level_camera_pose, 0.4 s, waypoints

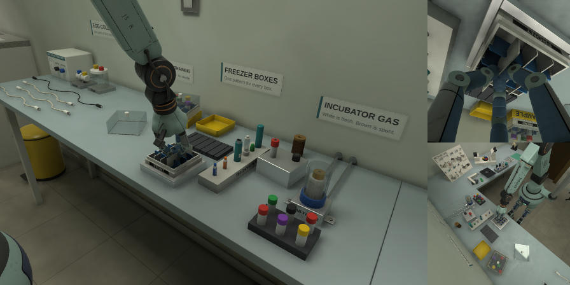R -85 399 683, 16 96 24, -79 -3 62, 0, tips 0 -7 146, 5 4 146, -5 4 145. Base. Camera 469, 2 47 88, 100 -4 0
R479600421516596524421497562000t500500500i500500500m500500500 B500500500

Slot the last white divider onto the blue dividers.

Rt500499500i501500500m499500500
